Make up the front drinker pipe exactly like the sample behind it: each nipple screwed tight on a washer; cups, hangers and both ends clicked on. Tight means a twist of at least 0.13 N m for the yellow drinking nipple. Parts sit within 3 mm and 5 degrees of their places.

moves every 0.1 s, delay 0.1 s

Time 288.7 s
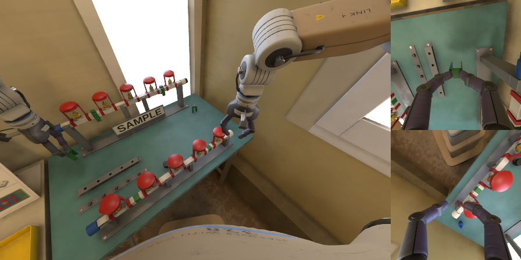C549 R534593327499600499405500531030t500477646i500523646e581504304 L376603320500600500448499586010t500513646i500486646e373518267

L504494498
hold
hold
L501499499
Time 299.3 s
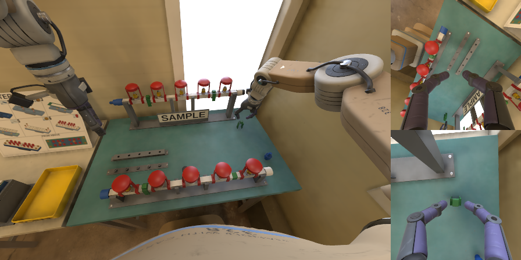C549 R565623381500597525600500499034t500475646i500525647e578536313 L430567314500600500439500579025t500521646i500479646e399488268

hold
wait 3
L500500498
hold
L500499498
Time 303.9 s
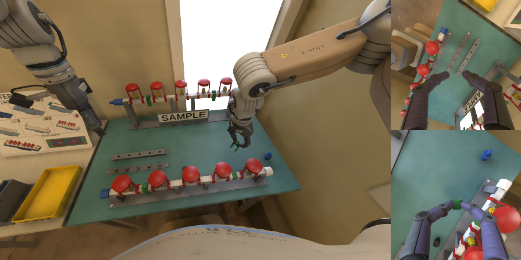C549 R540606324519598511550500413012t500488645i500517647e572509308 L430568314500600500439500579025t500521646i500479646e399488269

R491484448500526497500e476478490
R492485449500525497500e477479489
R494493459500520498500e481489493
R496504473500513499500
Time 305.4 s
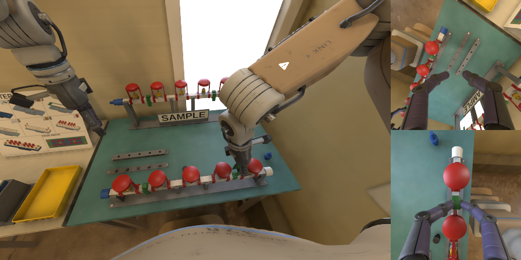C549 R536604301526597503512500401012t500488645i500517647e560503306 L430568314500600500439500579025t500521646i500479646e399488269

hold
hold
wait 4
R501504499499501499500
R502510500497502499500t500509497
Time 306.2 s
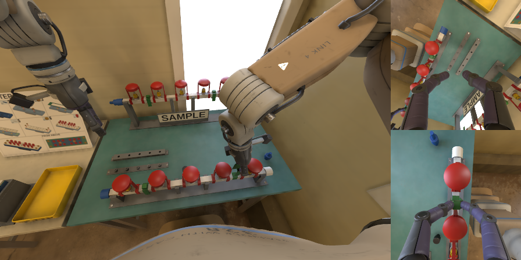C549 R536605302526597503512500401012t500488645i500517647e560504306 L430568314500600500439500579025t500521646i500479646e399488269

R502513500497501499500
R501512500
R500508499
R500504499500501500500t500512495i500482491
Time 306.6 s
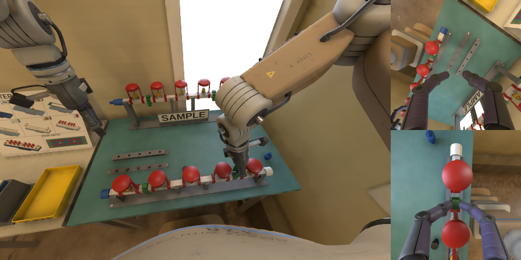C549 R537610302527596499511496401010t500486646i500513646e559508308 L430568314500600500439500579025t500521646i500479646e399488269

hold
R501500499500500500500
hold
hold
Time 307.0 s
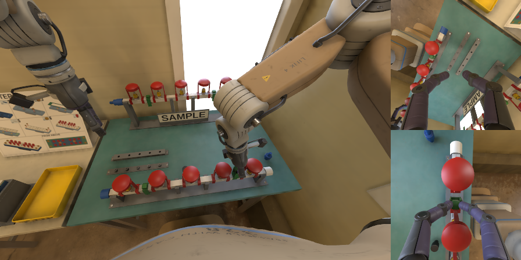C549 R537611302527596499510496401010t500486646i500513645e558509308 L430568314500600500439500579025t500521646i500479646e399488269

R500507498t500517492i500477488
R500515498t500529483i500461474
R501520499t500539471i500450455
R501520499
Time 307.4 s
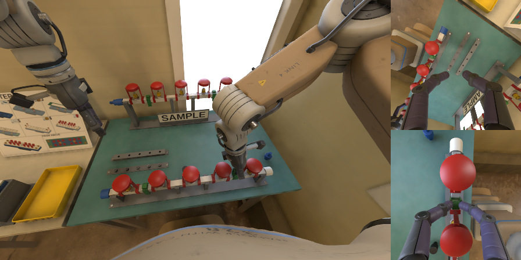C549 R536616302527596499510496401009t500487646i500513645e557514310 L430568314500600500439500579025t500521646i500479646e399488269

R501516499t500539472i500449455
R501511499
R501508499
R500508499
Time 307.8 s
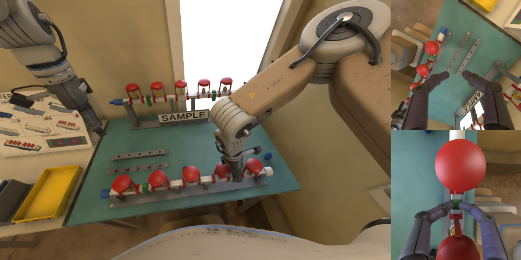C549 R537621302528596499510496401009t500488645i500513645e556518311 L430568314500600500439500579025t500521646i500479646e399488269

R501508499t500539471i500449457
hold
hold
R501503499t500522488i500469483
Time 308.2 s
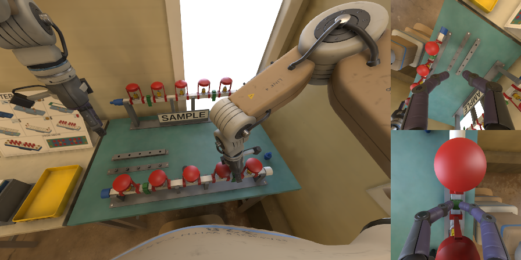C549 R537622302527596499510496401009t500488645i500513644e556518311 L430568315500600500439500579025t500521646i500479646e399488270

R501500499t500499500i500499500
R501498499t500498500i500502500
R500496499t500496500i500503500
R500488499t500488500i500510501
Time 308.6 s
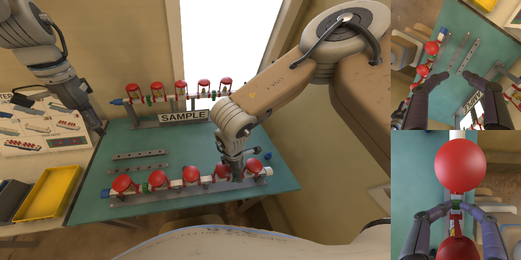C549 R537621302527596499510496401014t500486646i500516645e556517311 L430568315500600500439500579025t500521646i500479646e399488269

R500479498500501500500t500478500i500522501
R501473498500506502500t500482500i500518501e512478494
R501469499500512504500t500490500i500511500
R500463501499524508500i500503500
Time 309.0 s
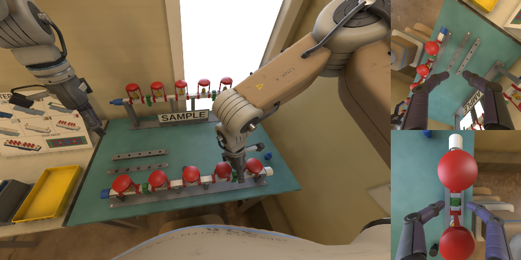C549 R536613302525597498505496400052t500466646i500534646e561509308 L430568314500600500439500579025t500521646i500479646e399488269

R496460502496536512500
R483468506493544513500
R468481510491547512500
R456491514487548510500
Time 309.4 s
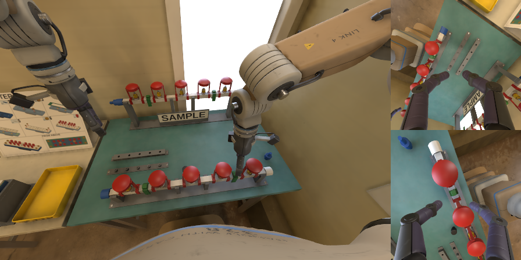C549 R533600303508599486463490408054t500465646i500535646e576506306 L430568314500600500439500579025t500521646i500479646e399488269

R450497515485547508500
R447500515481547506500e490529512
R448501515479546505500e488531511
R451504514476545503500
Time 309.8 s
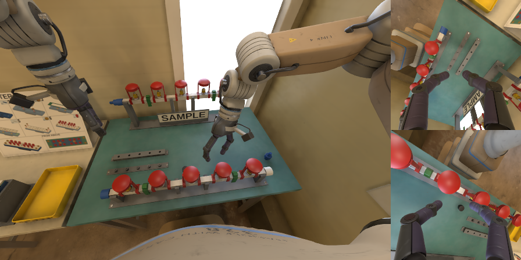C549 R513598309481593469416468455054t500465646i500535646e576515310 L430568314500600500439500579025t500521646i500479646e399488269

R455509513473543502500
R465519510470541501500
R477528506469537500500
R488536503469533499500
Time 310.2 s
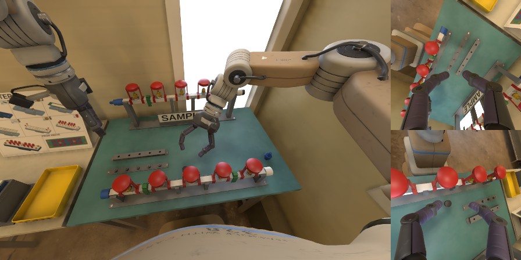C549 R494601315455578456411462525054t500465646i500535646e571532314 L430568314500600500439500579025t500521646i500479646e399488268

R496539500471527498500
R500539498474522498500
R501535498478517498500
R500530498484512498500
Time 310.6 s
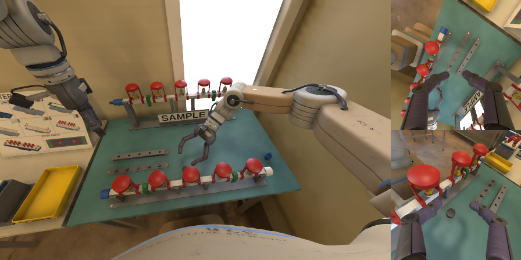C549 R490618316435556449432489573054t500465646i500535646e571556311 L430568314500600500439500579025t500521646i500479646e399488268

R500524498490507499500
R500518498495504500500
R501511499
R501506499
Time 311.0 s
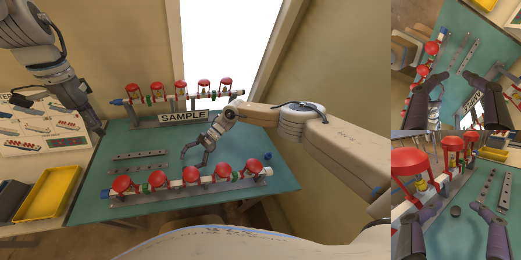C549 R490628316431550448440500580054t500465646i500535646e567562310 L430568314500600500439500579025t500521646i500479646e399488268

R500503498
hold
hold
hold
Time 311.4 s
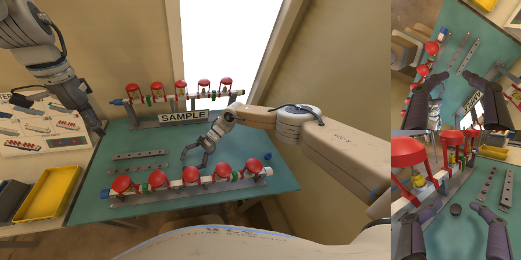C549 R490629316431550448440500580054t500465646i500535646e566563310 L430568314500600500439500579025t500521646i500479646e399488268

R501498499
R501499499
R499506497
R497514496
R496518495
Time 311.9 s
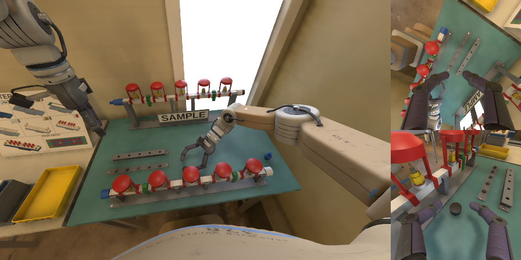C549 R489632316431550448440500580054t500465646i500535646e564564309 L430568314500600500439500579025t500521646i500479646e399488268

R497518495
R497513496
R499507497
hold
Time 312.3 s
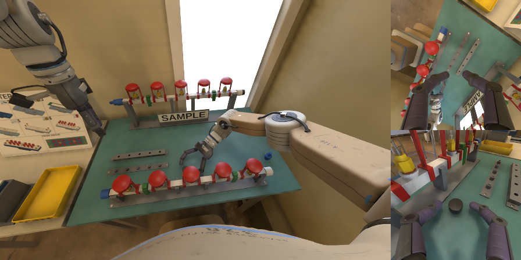C549 R488638315431550448440500580054t500465646i500535646e559567307 L430568314500600500439500579025t500521646i500479646e399488268

hold
hold
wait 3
R500497497
hold
